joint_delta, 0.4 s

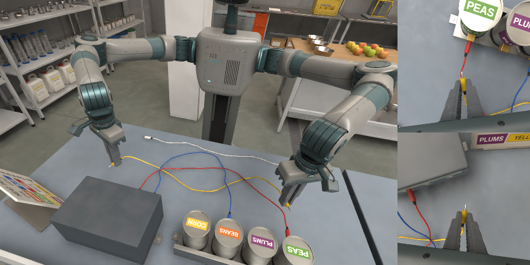R joints 101 39 -100 83 98 -88 69, 693 -281 103, 0 0 -100, -44 -90 0, 10. L joints 108 38 -112 81 -74 82 -117, 696 295 106, 0 0 -100, 41 -91 0, 10. Torso joints 596. Base. Camera 1096 87 649, -75 -15 -64, -23 97 5

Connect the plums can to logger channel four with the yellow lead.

R478472514432489498262490 L470432531456492502336490 B500500500
